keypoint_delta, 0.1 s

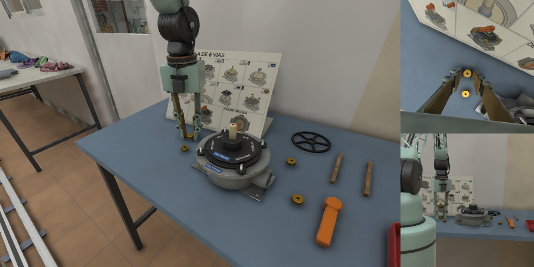R -61 374 596, 0 100 0, 97 0 -26, 37. Base. Camera 406, -3 54 84, 100 6 0

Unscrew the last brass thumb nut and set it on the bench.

R500500500496500501504500499 B500500500
